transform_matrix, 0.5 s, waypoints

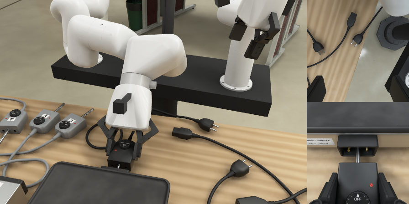R 625 92 46, 76 8 -65, 11 -99 0, 55. L 418 317 255, 9 -23 -97, -91 -41 2, 89. Camera 1022 294 501, -77 -25 -59, -31 95 0
right matrix: 0.645 0.108 0.756 0.625 0.067 -0.994 0.085 0.092 0.761 -0.004 -0.649 0.046; gripper: 0.055
left matrix: 0.399 -0.913 0.086 0.418 -0.884 -0.407 -0.230 0.317 0.245 0.016 -0.969 0.255; gripper: 0.089

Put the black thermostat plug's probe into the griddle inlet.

right matrix: 0.640 0.097 0.762 0.649 0.057 -0.995 0.079 0.090 0.766 -0.007 -0.642 0.048; gripper: 0.045
left matrix: 0.398 -0.913 0.086 0.418 -0.884 -0.407 -0.230 0.317 0.245 0.016 -0.969 0.255
